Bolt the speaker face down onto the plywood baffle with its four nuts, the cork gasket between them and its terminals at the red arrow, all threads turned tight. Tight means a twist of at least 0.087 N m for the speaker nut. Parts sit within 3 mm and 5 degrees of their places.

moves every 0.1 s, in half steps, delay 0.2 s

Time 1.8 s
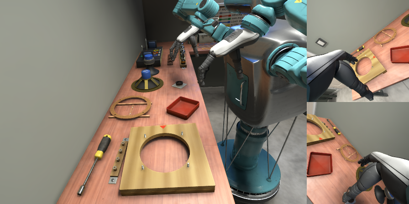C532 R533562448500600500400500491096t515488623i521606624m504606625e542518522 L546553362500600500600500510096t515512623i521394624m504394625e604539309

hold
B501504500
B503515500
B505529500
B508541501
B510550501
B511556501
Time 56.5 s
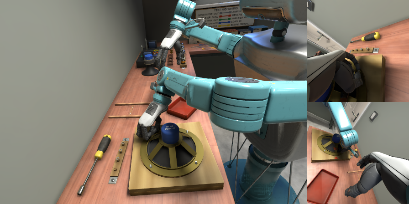C532 R514560418500600500423500436081t515499624i521594626m504595626e543539501 L488607363500600500570500572000t513463606i523444608m507456576e537545316

Lt495503500i503497500
Li503496500
Lt500503500i500496500
Lt505503500i496496500
Lt509504500i492496500
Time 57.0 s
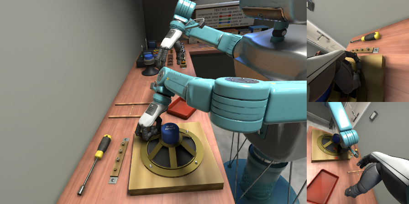C532 R513560418500600500423500436081t515499624i521594626m504595626e543539501 L488607363500600500569500572000t508464605i527442607m507456576e537545316

Lt509503500i492497500
Lt506500500i495501500
Lt502497500i498504500
Lt500495499i500507499
Lt499495499i501507499
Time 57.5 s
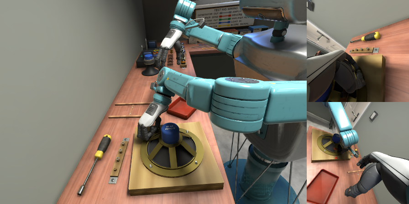C532 R514560418500600500423500436081t515499624i521594626m504595626e543539501 L488607363500600500570500572005t519467606i518439608m507456576e537545316

hold
Lt498496499
Li502504498
Lt497496499i503504498
Lt497496499i503505498
Lt497495499i503505498
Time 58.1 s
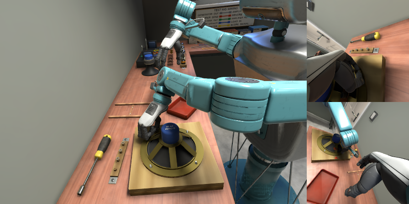C532 R514560418500600500423500436081t515499624i521594626m504595626e543539501 L488607363500600500570500572000t517464606i519443608m507456576e537545316

Lt497495498i502505498
Li501505498
Lt497499500i501501500
Lt496502500i503498500
Lt495503500i503496500
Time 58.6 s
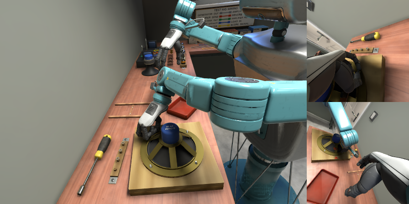C532 R514560418500600500423500436081t515499624i521594626m504595626e543539501 L488607363500600500570500572000t512462606i525446608m507456576e537545316

Lt498503500i502496500
Lt503503500i498495500
Lt507504500i493496500
Lt510503500i491497500
Lt507501500i493500500
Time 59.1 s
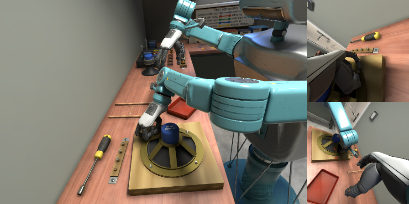C532 R513560418500600500423500436081t515499624i521594626m504595626e543539501 L488607363500600500569500572001t509465606i527441608m507456576e537545316

Lt504498500i497503500
Lt501496499i500506499
Lt500494499i501507498
Lt499496499
hold
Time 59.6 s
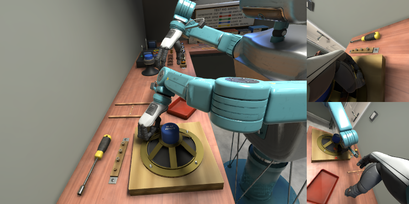C532 R514560418500600500423500436081t515499624i521594626m504595626e543539501 L488607363500600500570500572002t519466605i518441608m507456576e537545316

Lt498496499i502504499
Lt497496499
Lt496496499i503505498
Lt496495499i503505498
hold
Lt497495499i501505498
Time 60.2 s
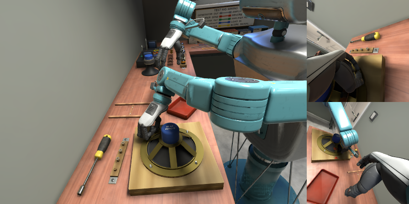C532 R514560418500600500423500436081t515499624i521594626m504595626e543539501 L488607363500600500570500572000t516464606i521443608m507456576e537545316

hold
Lt497501500i503500500
Lt496503500i504497500
Li504496500
Lt501503500i500495500
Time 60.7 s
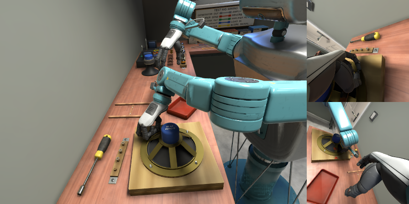C532 R514560418500600500423500436081t515499624i521594626m504595626e543539501 L488607363500600500570500572000t511462606i525446608m507456576e537545316

Lt505504500i494495500
Lt509504500i491496500
Lt508502500i492499500
Lt505499500i496502500
Lt502497499i499505499
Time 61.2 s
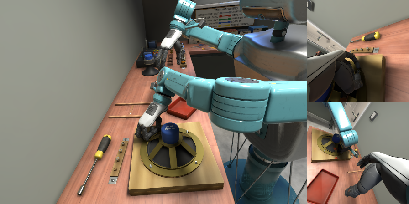C532 R514560418500600500423500436081t515499624i521594626m504595626e543539501 L488607363500600500570500572005t514467606i522438608m507456576e537545316

Lt501494499i501507499
Lt500495499i501506498
Lt499496499
Lt498497499
Lt497496499i501504498
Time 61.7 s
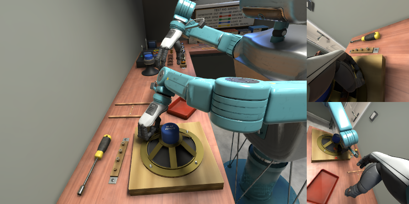C532 R514560418500600500423500436081t515499624i521594626m504595626e543539501 L488607363500600500570500572000t518465606i519443608m507456576e537545316

Lt497496499i503505498
Lt496496498
Lt497495498i503506498
Lt498495499
Lt499495499i501505498
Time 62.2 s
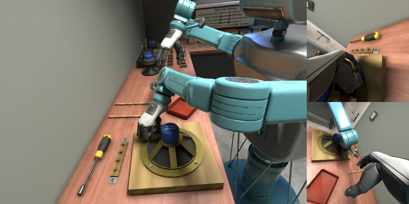C532 R514560418500600500423500436081t515499624i521594626m504595626e543539501 L488607363500600500570500572000t514464606i522444608m507456576e537545316

Lt497499501i502501500
Lt495502500i503498500
Li504497500
Lt499503500i501496500
Lt504504500i497495500
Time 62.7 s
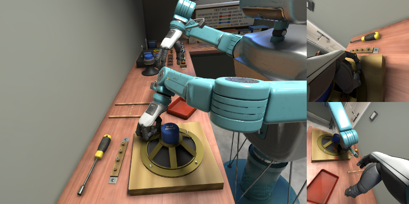C532 R514560418500600500423500436081t515499624i521594626m504595626e543539501 L488607363500600500570500572000t509463606i527444608m507456576e537545316

Lt508504500i492496500
Lt509503500i491497500
Lt506501500i494500500
Lt503498499i498504499
Lt501495499i500507499
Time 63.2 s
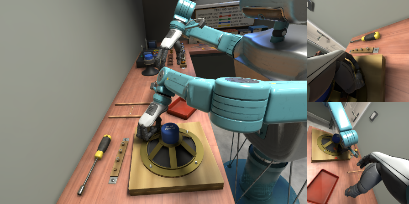C532 R514560418500600500423500436081t515499624i521594626m504595626e543539501 L488607363500600500570500572005t517468606i519438608m507456576e537545316

Lt501494499i501507499
Lt499496500i501505499
hold
Lt498496499i502504498
Lt497496499
Lt496496499i503505498
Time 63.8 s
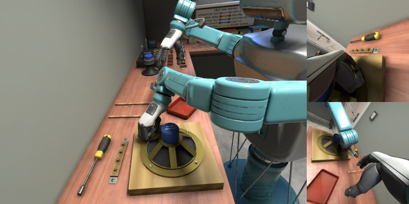C532 R514560418500600500423500436081t515499624i521594626m504595626e543539501 L488607363500600500570500572000t518464606i519443608m507456576e537545316

Lt496495499
Li502506498
Lt498495499
Li501505498
Lt497501500i503499499
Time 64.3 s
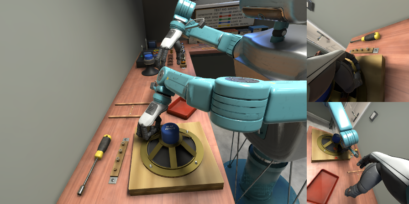C532 R514560418500600500423500436081t515499624i521594626m504595626e543539501 L488607363500600500570500572000t513463606i523444608m507456576e537545316

Lt495503499i504497499
Lt497503500i503496500
Lt502503500i499495500
Lt506504500i493495500
Lt509503500i490496500
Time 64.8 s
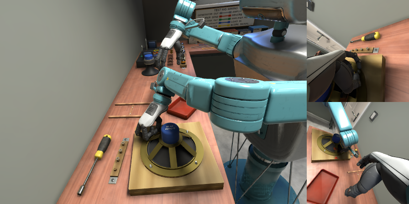C532 R513560418500600500423500436081t515499624i521594626m504595626e543539501 L488607363500600500570500572000t509464605i528443608m507456576e537545316

Lt508502500i493499500
Lt505499500i497503500
Lt502496499i500506499
Lt500494499i500507499
Lt499495499i501506499
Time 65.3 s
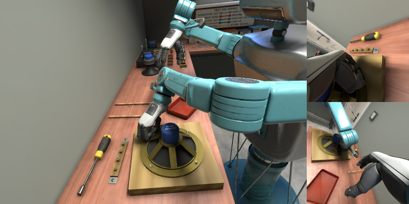C532 R514560418500600500423500436081t515499624i521594626m504595626e543539501 L488607363500600500570500572005t519467606i518439608m507456576e537545316

Lt498497499
hold
Lt497496499i502504498
Lt497496499i503504498
Lt496495499i503505498
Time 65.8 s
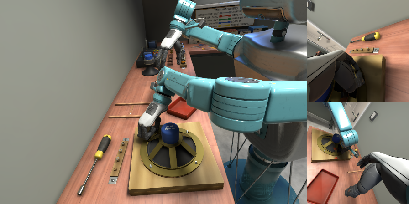C532 R514560418500600500423500436081t515499624i521594626m504595626e543539501 L488607363500600500569500572000t518465606i519443608m507456576e537545316

hold
Lt497495499i501505498
Li501505498
Lt497500500i503501500
Lt496503500i504498500
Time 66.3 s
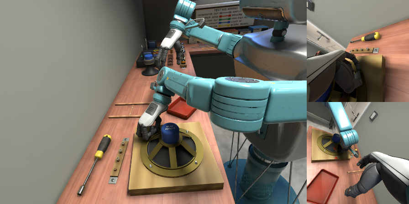C532 R514560418500600500423500436081t515499624i521594626m504595626e543539501 L488607363500600500570500572000t513463606i524444608m507456576e537545316

Lt496503500i503496500
Lt500503500i500495500
Lt505503500i495495500
Lt508504500i491496500
Lt509503500i492498500
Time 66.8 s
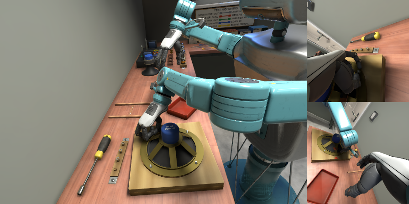C532 R513560418500600500423500436081t515499624i521594626m504595626e543539501 L488607363500600500570500572001t509464606i528442608m507456576e537545316

Lt506500500i495501500
Lt503497499i499504499
Lt500495499i500507499
Lt499495499i501507499
hold
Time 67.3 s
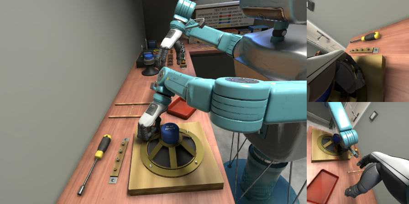C532 R514560418500600500423500436081t515499624i521594626m504595626e543539501 L488607363500600500570500572004t519467606i518440608m507456576e537545316

Lt498496499i501504498
Li502504498
Lt497496499
Lt496495499i503505498
Li503505498
